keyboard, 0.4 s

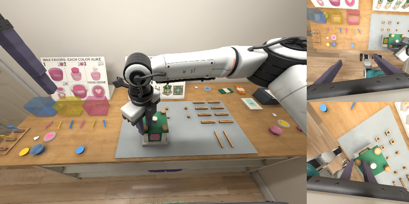R -34 376 218, 0 100 0, 62 0 78, 34. L -300 140 169, 0 100 0, 98 0 22, 128. Base. Camera 544, 0 72 70, 100 0 0

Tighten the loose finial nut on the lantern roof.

R> x16
